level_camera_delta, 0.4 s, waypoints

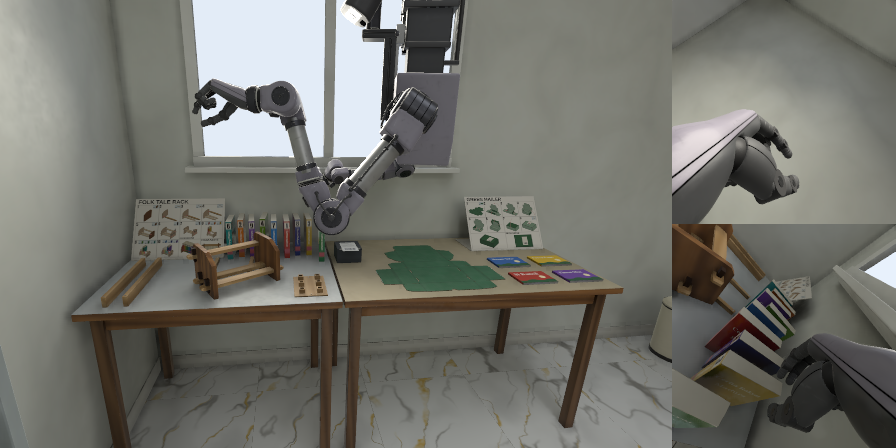R -105 413 1761, -2 96 28, -100 -3 4, 35, tips 15 22 124, 23 72 125, 5 72 125, -11 40 66, -27 38 60. L -343 -4 944, -79 62 -2, 61 77 -18, 12, tips 15 -27 124, 22 -65 125, 5 -43 74, -11 -40 66, -27 -38 59. Base. Camera 1438, 1 28 96, 100 -2 0

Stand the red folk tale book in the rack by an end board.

R500500499500500500499t500500500i500500500m500500500r500501500l500500500 L500500500500500500501i500500501m500500500r500500499l500500499 B508472585
